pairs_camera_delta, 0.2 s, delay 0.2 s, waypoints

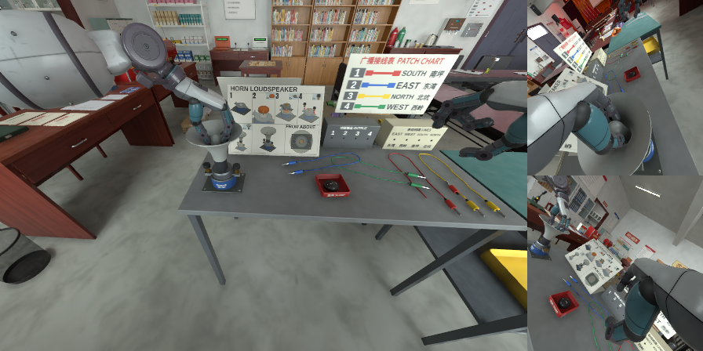R 423 -85 396, -13 38 92, -47 -84 28, 38, tips 22 18 144, 22 98 145, 9 54 93. L -150 -122 550, -1 75 66, -95 20 -23, 26, tips 22 -35 153, 31 -81 154, 5 -81 154. Base. Camera 1274, 0 -75 -66

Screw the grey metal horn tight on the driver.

R: position x=+0 y=+0 z=+1 grip=+1 thumb thumb_x=+0 thumb_y=+1 thumb_z=+0 index index_x=+0 index_y=+0 index_z=+0 middle middle_x=+0 middle_y=+0 middle_z=+0 | L: position x=-2 y=+0 z=+1 rotation rx=-0.6 ry=+32.3 rz=+28.1 grip=-14 thumb thumb_x=+3 thumb_y=-39 thumb_z=-16 index index_x=-1 index_y=+26 index_z=-10 middle middle_x=+1 middle_y=+13 middle_z=-5 | base forward=+0 left=+0 turn_left=+0.0
